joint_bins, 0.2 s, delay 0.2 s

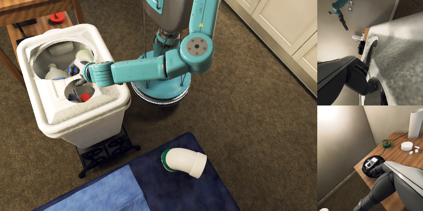R joints -18 65 53 123 77 -72 96, 455 -436 674, 53 67 -52, 56 -74 -38, 96, tips 15 -12 123, 21 106 124, 4 106 125. L joints 74 56 -84 84 127 -35 -105, 583 239 443, 52 -14 -84, 4 99 -14, 16, tips 14 -29 125, 21 -60 126, 4 -60 125. Torso joints 266. Camera 583 757 1135, -30 -36 -88, -87 47 10

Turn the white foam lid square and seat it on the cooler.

128 128 128 128 128 128 128 255 128 128 128 128 128 128 128 128 128 128 128 128 128 128 128 128 73 129 131 128 128 123 128 128 123 128 128
